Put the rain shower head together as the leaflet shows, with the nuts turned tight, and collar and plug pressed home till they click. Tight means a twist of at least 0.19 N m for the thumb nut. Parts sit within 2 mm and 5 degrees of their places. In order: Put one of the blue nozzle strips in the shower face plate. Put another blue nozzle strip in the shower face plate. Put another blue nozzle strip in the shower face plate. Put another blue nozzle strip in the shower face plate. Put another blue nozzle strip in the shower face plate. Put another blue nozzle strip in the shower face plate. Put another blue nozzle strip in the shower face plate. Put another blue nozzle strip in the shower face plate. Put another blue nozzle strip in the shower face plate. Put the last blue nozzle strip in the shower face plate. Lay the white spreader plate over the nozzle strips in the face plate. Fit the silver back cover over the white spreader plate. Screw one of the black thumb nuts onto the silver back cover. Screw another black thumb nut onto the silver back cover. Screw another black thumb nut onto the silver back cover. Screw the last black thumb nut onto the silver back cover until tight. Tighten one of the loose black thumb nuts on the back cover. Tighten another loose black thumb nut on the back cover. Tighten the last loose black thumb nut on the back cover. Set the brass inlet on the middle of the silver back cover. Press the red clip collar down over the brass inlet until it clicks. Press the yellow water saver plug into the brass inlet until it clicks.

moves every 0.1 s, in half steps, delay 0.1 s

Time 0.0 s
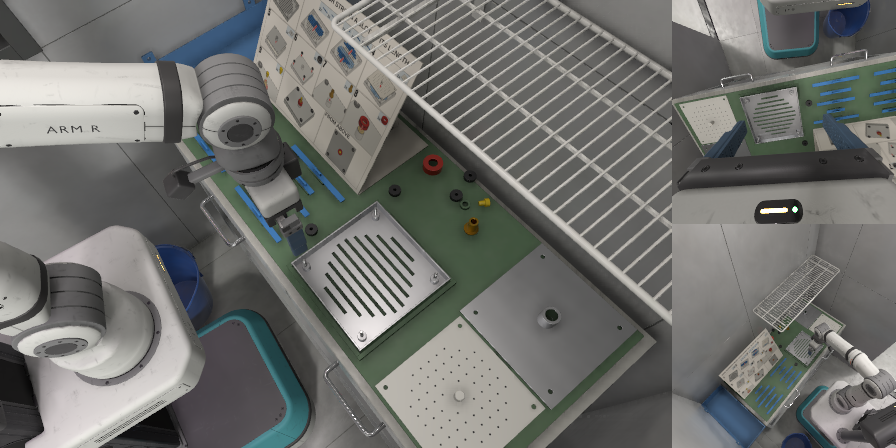C563 R461647326500600499448500585110e378560299

hold
B504500506
B513500520
B522501536
R503502505 B526500545
B521500541
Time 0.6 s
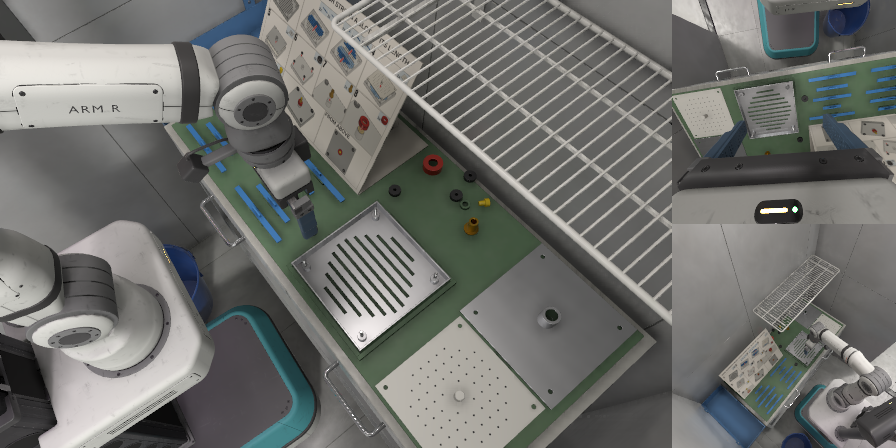C563 R466647336500600499444501583110e384560304

hold
hold
hold
hold
R504502501
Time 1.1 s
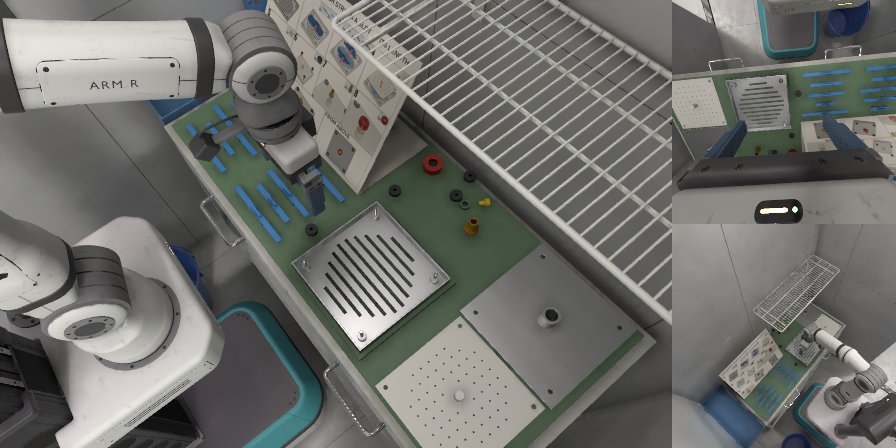C563 R467647341500600499440500580110e386560305

hold
hold
hold
hold
R500502500 B500500500
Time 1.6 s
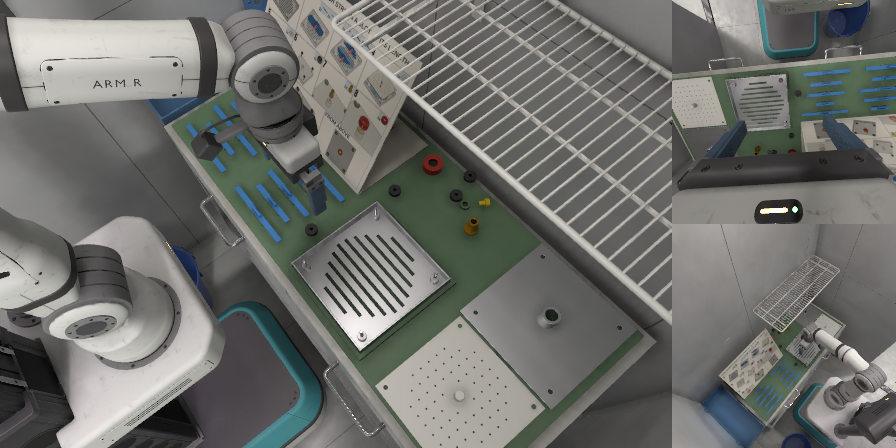C563 R467647340500600499440500580110e386560305

R500510500e500510500
R500522500e500524500
R500536500e500538500
R500548500e502542501
R500554500e504544501
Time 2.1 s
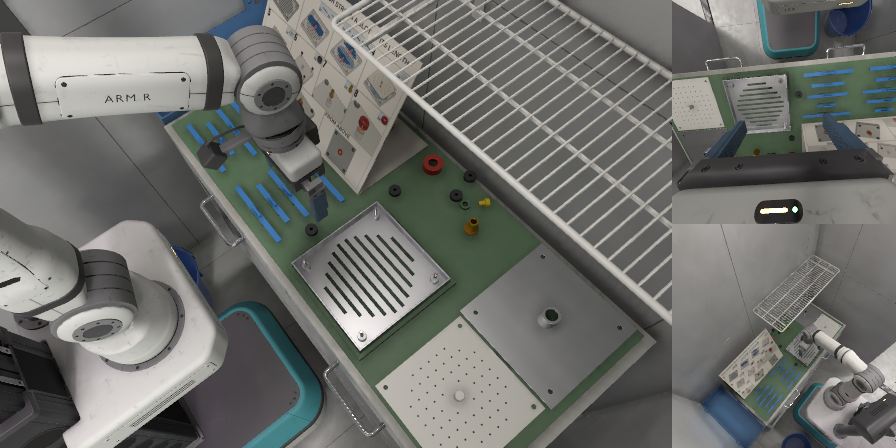C563 R467654340500600499440500580110e386567305

R500548500e502544501
R500546500e500544500
R500542500e500544500
R500540500e500544500
R500540500e500544500
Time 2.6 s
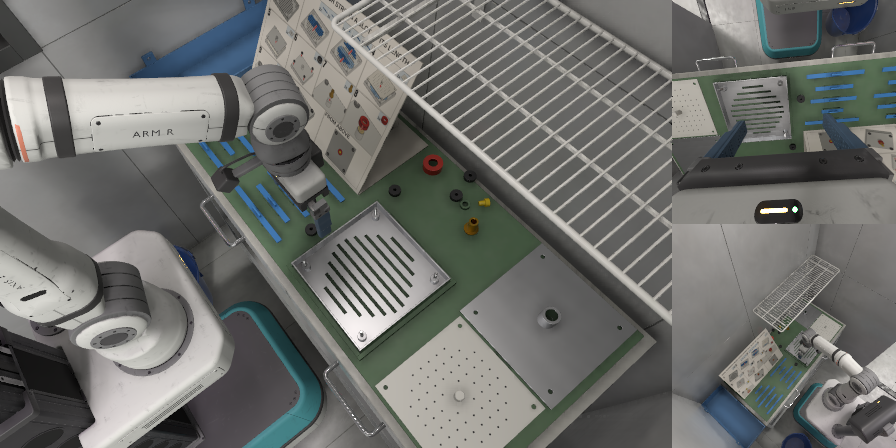C563 R467667340500600499440500580110e387579306

R500542500e500544500
R500544500e500544500
R500542500e500544500
R500534500e498544499
R500520500e496534499
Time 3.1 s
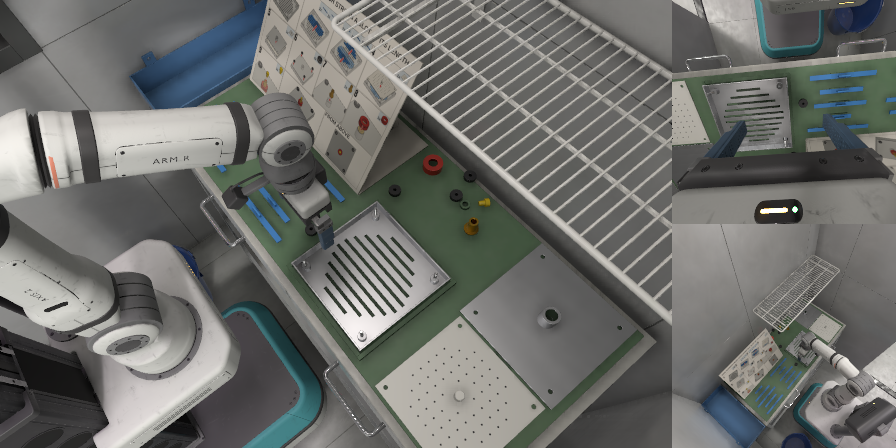C563 R467677340500600499440500580110e386590305

R500508500
hold
hold
hold
hold
R500508513500486500500
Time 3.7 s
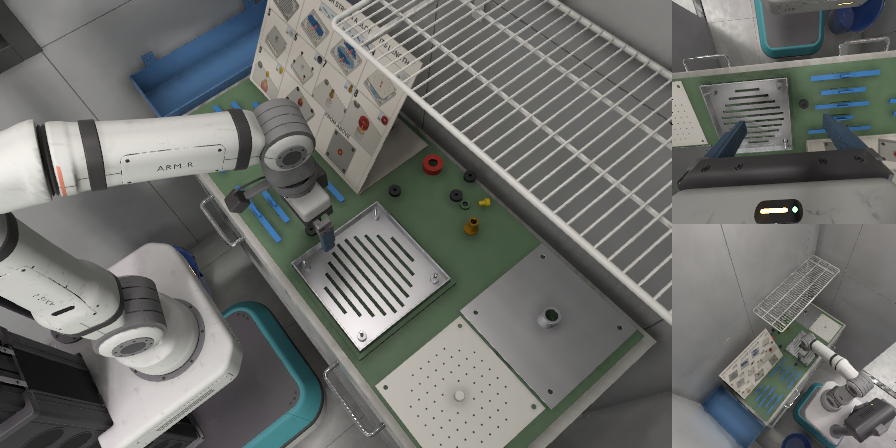C563 R467678340500600499440500580110e386592305

R498516531500470500460
R499530556500446500460
R500542578500424500460
R500548590500412500460
R501550595502406501460
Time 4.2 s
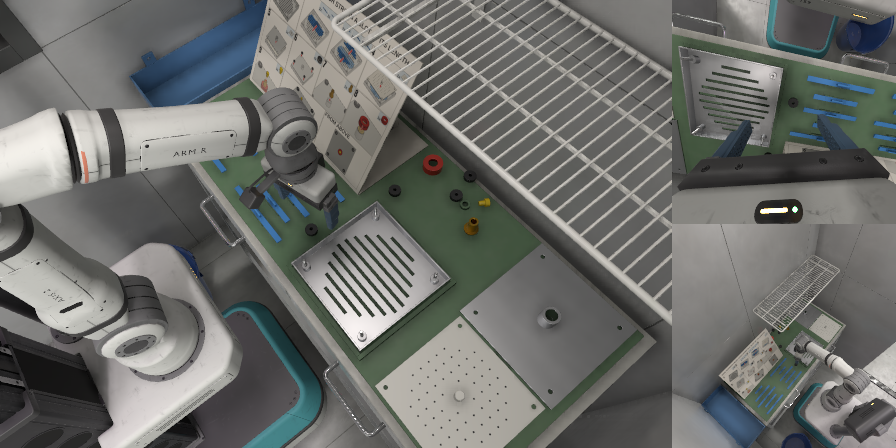C563 R467685354500600499411500546086e395592311

R500550597502406501460
R500552597503406499460
R499550594503408499460
R500546586502414501468
R499536567502434501500
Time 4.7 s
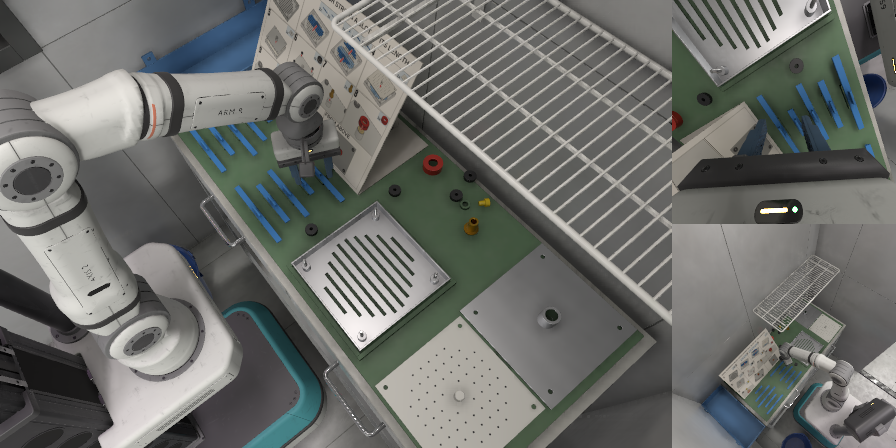C563 R467700380500600499410500457036e409596325

R500524544502456501500
R500508519503478499500
hold
R500500500
R500500500
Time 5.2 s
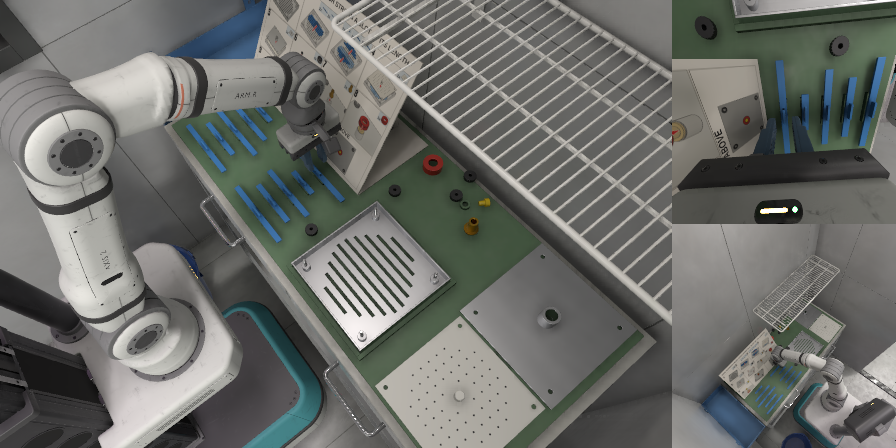C563 R467703386500600500420500439022e411597329

R500502500
R500514500
R499528502500502500500
R499534502
R499532502
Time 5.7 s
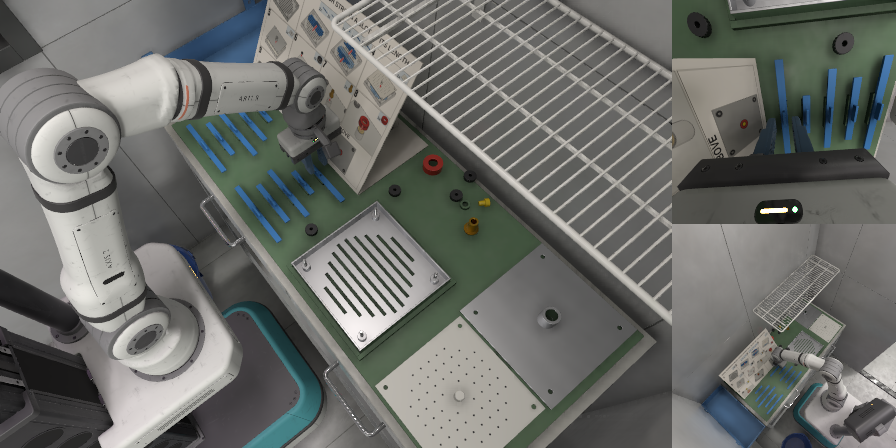C563 R467708387500600500420500440022e413598331

R500528500
R500524500
hold
R498502499
hold
